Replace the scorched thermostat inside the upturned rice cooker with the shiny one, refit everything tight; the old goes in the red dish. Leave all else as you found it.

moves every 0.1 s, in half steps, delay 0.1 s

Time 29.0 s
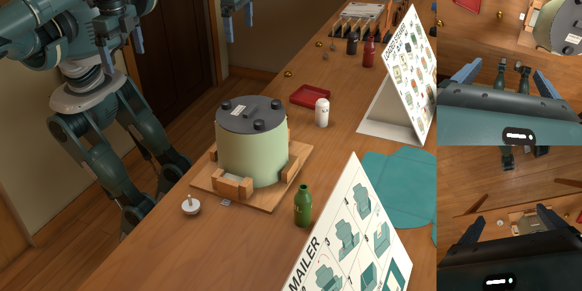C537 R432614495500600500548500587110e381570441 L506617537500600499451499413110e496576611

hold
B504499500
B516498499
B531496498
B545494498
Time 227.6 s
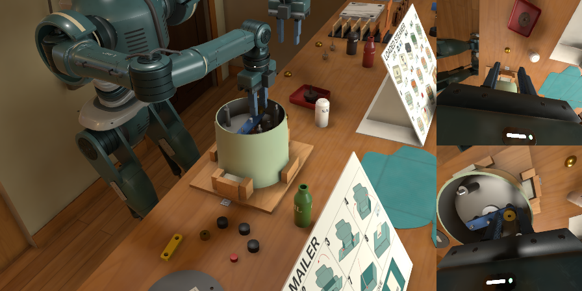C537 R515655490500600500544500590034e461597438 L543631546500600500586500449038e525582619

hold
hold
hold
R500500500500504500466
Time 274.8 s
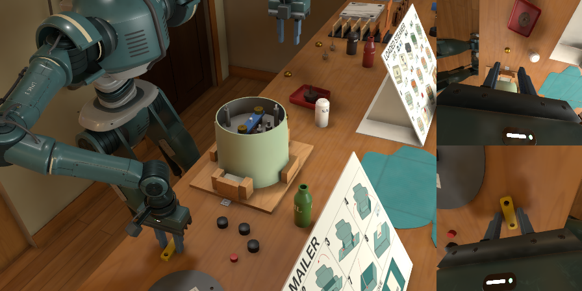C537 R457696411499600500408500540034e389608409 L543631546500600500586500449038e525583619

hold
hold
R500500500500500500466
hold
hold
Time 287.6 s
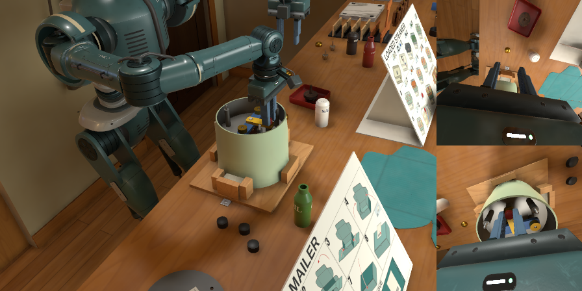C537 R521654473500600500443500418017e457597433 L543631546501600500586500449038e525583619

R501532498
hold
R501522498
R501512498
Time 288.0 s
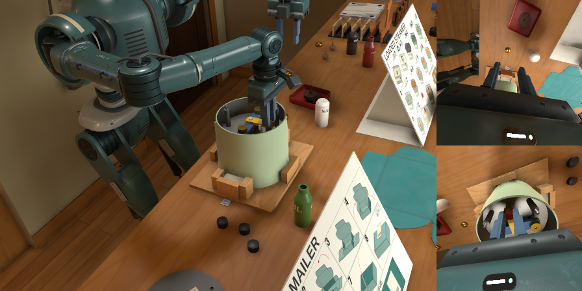C537 R521654473501600500443500418017e457597433 L543631547501600500586499449038e525583619

R501504498
R501496498
R501494498
hold
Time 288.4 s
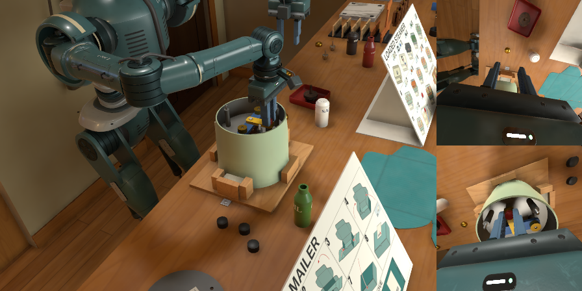C537 R521654473500600500443500418017e457597433 L543631546500600500586500449038e525583619

hold
R500500500
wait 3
R497500501500500500515
hold
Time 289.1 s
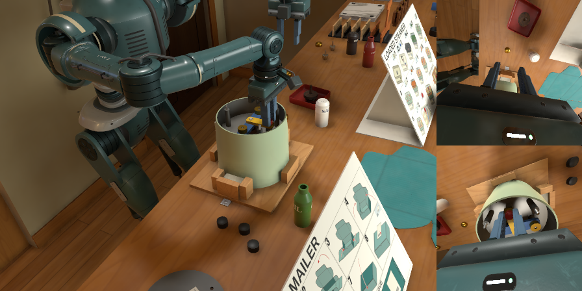C537 R521654473500600500443500418017e457597433 L543631546500600500586500449038e525583619

hold
hold
hold
hold
hold
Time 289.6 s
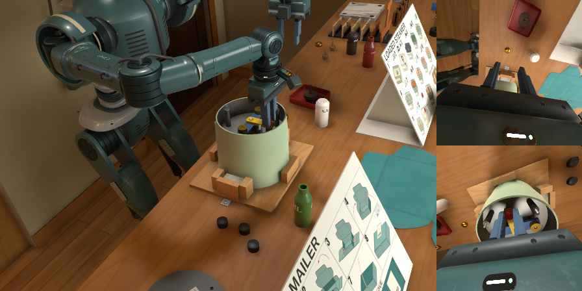C537 R521654473501600500443500418024e457597433 L543631546500600500586500449038e525583619

R500500500
R501486498
R499454496
R492434480500502500500
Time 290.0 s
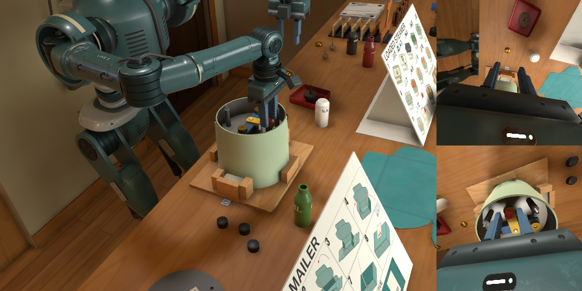C537 R521652473500600500443500418032e456595433 L543631546500600500586500449038e525583619

R473442449500506500500
R454470415500508500500
R442500390500510500500
R436520382500510500500
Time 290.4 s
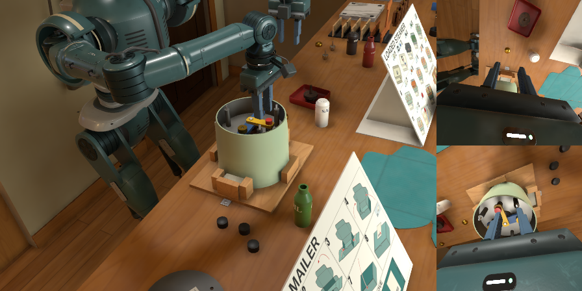C537 R514642461501600500440500420032e445592423 L543631546500600500586500449038e525583619

R435534379499512502500
R437542380499512502500
R437546380500512500500
R438550382500510500500
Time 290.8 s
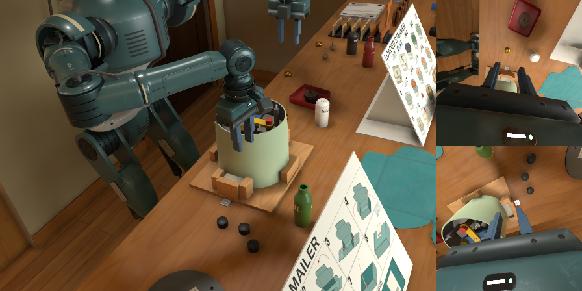C537 R501649435500600500433500426032e426597413 L543631546500600500586500449038e525583619

R437554384500510500500
R439556387500510500500
R441556387500512500500e441514489
R441558387499512502500e449512494
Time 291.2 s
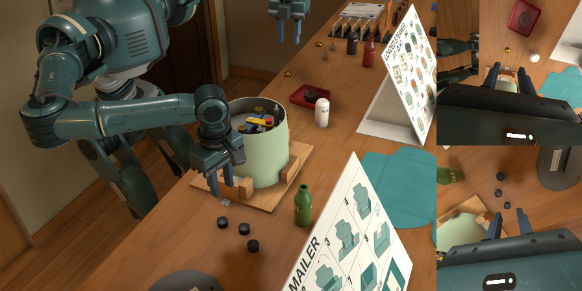C537 R487661411500600500428501431032e410601409 L543631546500600500586500449038e525583619

R442562388500510500500e461514496
R442568390498510499500
R444570391498512499500
R448568403500510500500
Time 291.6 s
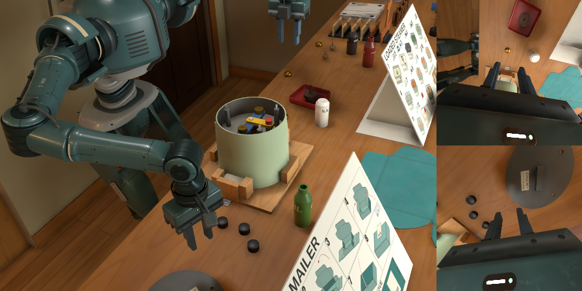C537 R475675387500600500422500437032e404605408 L543631546500600500586500449038e524583619

R460562423500508500500
R472552446498506499500
R485538470498504499500
R494522487
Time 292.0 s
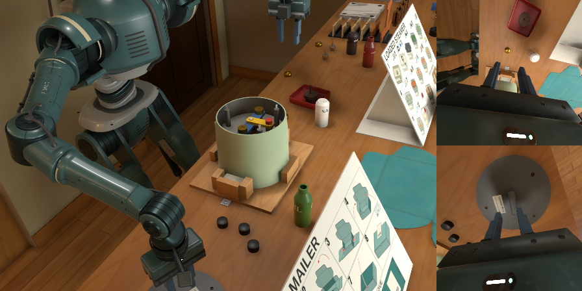C537 R467687372500600500419500442032e405610409 L543631546500600500586500449038e525583619

R501508496
hold
hold
hold
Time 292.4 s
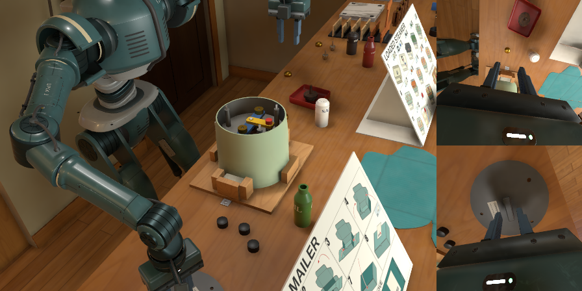C537 R467689371500600500419500442032e405610409 L543631546500600500586500449038e525583619

hold
R500516500500502500500e509498503 Le500488500
R501530498
R501530498
R500522500
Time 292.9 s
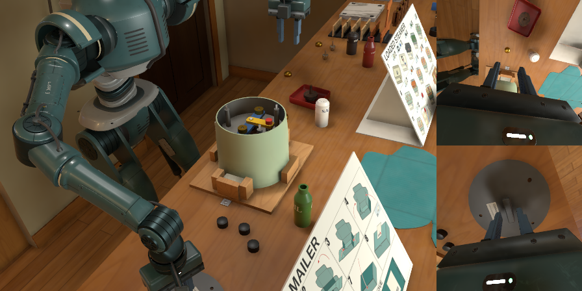C537 R466693371500600500418500443032e408611410 L543631546500600500586500449038e525582619

R500510500
hold
R500500500
hold
